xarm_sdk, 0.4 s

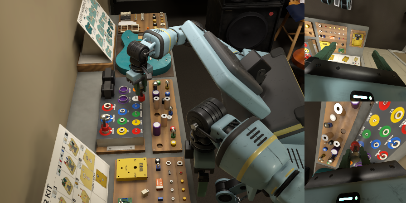R 524 -285 151, -1 0 -100, 71 70 0, 28. L 315 296 360, 0 0 -100, 0 100 0, 110. Base. Camera 404 811 1081, 5 -74 -67, -100 -5 -2
right.set_servo_cartesian([524.0, -284.6, 150.7, -179.7, -0.6, 134.5])
right.set_gripper_position(213)
left.set_servo_cartesian([315.4, 295.7, 360.0, -180.0, 0.0, -180.0])
left.set_gripper_position(850)
base.move(0.0, 0.0, 0.0)

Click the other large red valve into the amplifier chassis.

right.set_servo_cartesian([618.8, -279.7, 158.4, -179.8, 0.1, 129.8])
right.set_gripper_position(136)
left.set_servo_cartesian([315.3, 295.6, 360.3, -180.0, 0.0, -180.0])
base.move(-0.1, -0.1, 0.0)
